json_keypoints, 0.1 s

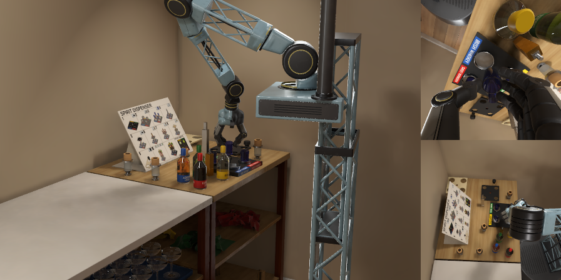R 402 -262 136, 11 -25 -96, 96 28 4, 35, tips 0 -28 175, 30 24 177, 0 30 178, -30 24 177. Base. Camera -311 2367 827, 28 -93 -24, -96 -29 1
{"arm": {"points": [388.4, -231.7, 251.8, 375.3, -269.6, 135.4, 428.1, -254.5, 137.5], "thumb": [0.0, -28.1, 175.1], "index": [30.3, 24.2, 177.0], "middle": [0.0, 30.1, 178.2], "ring": [-30.3, 23.9, 177.0]}, "base": [0.0, 0.0, 0.000]}

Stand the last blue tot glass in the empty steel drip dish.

{"arm": {"points": [370.8, -235.0, 220.4, 364.5, -270.9, 104.4, 403.0, -259.9, 105.8], "thumb": [0.0, -23.6, 173.8], "index": [30.3, 24.7, 177.1], "middle": [0.0, 22.0, 176.1], "ring": [-30.3, 24.4, 177.1]}}
